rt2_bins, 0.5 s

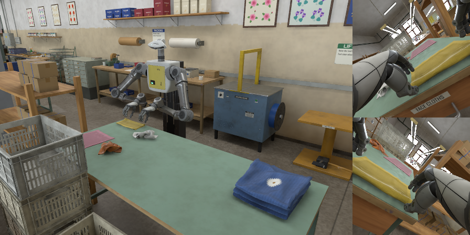R 383 -129 848, 46 0 -89, 89 1 46, 45, tips 14 20 134, 25 81 135, 6 81 136, -11 81 132. L 382 71 847, 46 0 -89, -89 0 -46, 45, tips 14 -20 134, 25 -81 135, 6 -81 135, -11 -81 132. Base. Camera 1750 1651 1600, -71 -62 -33, -65 76 -1

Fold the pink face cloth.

0 149 130 168 129 160 128 144 128 128 128 128 128 128 128 128 128 128 128 128 150 128 167 128 161 128 145 128 128 128 128 128 128 128 128 128 128 128 128 128 128 128
